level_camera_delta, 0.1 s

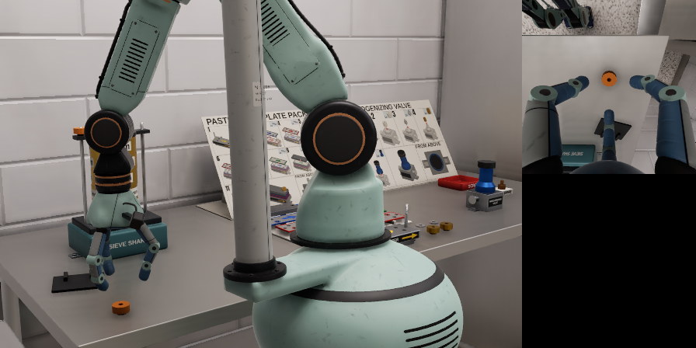R -248 387 1052, 1 100 0, -100 1 -9, 68, tips 0 -41 147, 37 21 147, -36 21 146. Base. Camera 460, 0 20 98, 100 0 0

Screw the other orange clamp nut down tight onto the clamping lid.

R501532500500500500479t500512500i490494500m510494500 B500500500
